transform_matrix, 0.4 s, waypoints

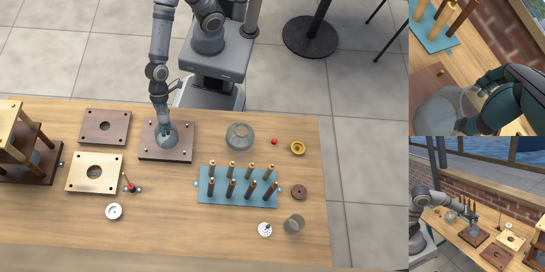R 497 -45 137, 1 -1 -100, 93 37 1, 46, tips 13 8 105, 18 67 105, 3 68 106. Base. Camera 1017 213 1206, -44 -9 -90, -26 97 3
matrix: -0.367 0.930 0.012 0.497 0.930 0.367 -0.011 -0.045 -0.014 0.007 -1.000 0.137; gripper: 0.046; thumb: 0.013 0.008 0.105; index: 0.018 0.067 0.105; middle: 0.003 0.068 0.106
base: 0.000 0.000 0.000

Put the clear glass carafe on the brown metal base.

matrix: -0.367 0.930 0.012 0.497 0.930 0.367 -0.011 -0.045 -0.014 0.007 -1.000 0.138; gripper: 0.064; thumb: 0.013 0.000 0.105; index: 0.018 0.076 0.106; middle: 0.003 0.077 0.106
